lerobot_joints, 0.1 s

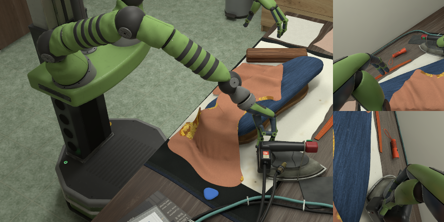R joints -17 63 -9 71 -62 13 12, 855 -82 88, 30 -38 -87, 74 68 -4, 8, tips 17 23 147, 15 57 143, 7 34 75. L joints -11 20 -5 100 -39 29 28, 680 242 320, 0 0 -100, -100 0 0, 118, tips 15 27 141, 23 -110 144, 6 -110 144. Torso joints 474. Camera 1257 -1118 1199, -47 59 -66, 82 57 -7
{"right_j1.pos": -17.0, "right_j2.pos": 63.2, "right_j3.pos": -9.2, "right_j4.pos": 70.6, "right_j5.pos": -61.5, "right_j6.pos": 12.9, "right_j7.pos": 11.7, "right_grip.pos": 7, "right_thumb_x.pos": 16.8, "right_thumb_y.pos": 22.9, "right_thumb_z.pos": 146.7, "right_index_x.pos": 14.9, "right_index_y.pos": 57.4, "right_index_z.pos": 143.3, "right_middle_x.pos": 6.6, "right_middle_y.pos": 34.4, "right_middle_z.pos": 75.0, "left_j1.pos": -10.6, "left_j2.pos": 19.5, "left_j3.pos": -5.3, "left_j4.pos": 99.9, "left_j5.pos": -38.8, "left_j6.pos": 29.3, "left_j7.pos": 28.4, "left_grip.pos": 100, "left_thumb_x.pos": 15.1, "left_thumb_y.pos": 27.5, "left_thumb_z.pos": 140.9, "left_index_x.pos": 23.2, "left_index_y.pos": -110.2, "left_index_z.pos": 143.8, "left_middle_x.pos": 6.1, "left_middle_y.pos": -110.3, "left_middle_z.pos": 143.7, "t1.pos": 474.3}

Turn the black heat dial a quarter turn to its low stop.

{"right_j1.pos": -10.9, "right_j2.pos": 61.7, "right_j3.pos": -1.2, "right_j4.pos": 71.9, "right_j5.pos": -62.1, "right_j6.pos": 11.4, "right_j7.pos": 1.0, "right_grip.pos": 4, "right_thumb_x.pos": 15.8, "right_thumb_y.pos": 23.9, "right_thumb_z.pos": 146.7, "right_index_x.pos": 14.9, "right_index_y.pos": 56.4, "right_index_z.pos": 143.3, "right_middle_x.pos": 7.1, "right_middle_y.pos": 34.2, "right_middle_z.pos": 73.5, "left_j1.pos": -10.6, "left_j2.pos": 19.5, "left_j3.pos": -5.3, "left_j4.pos": 99.9, "left_j5.pos": -38.8, "left_j6.pos": 29.3, "left_j7.pos": 28.4, "left_grip.pos": 100, "left_thumb_x.pos": 15.1, "left_thumb_y.pos": 27.5, "left_thumb_z.pos": 140.9, "left_index_x.pos": 23.2, "left_index_y.pos": -110.2, "left_index_z.pos": 143.8, "left_middle_x.pos": 6.1, "left_middle_y.pos": -110.3, "left_middle_z.pos": 143.7, "t1.pos": 474.2}
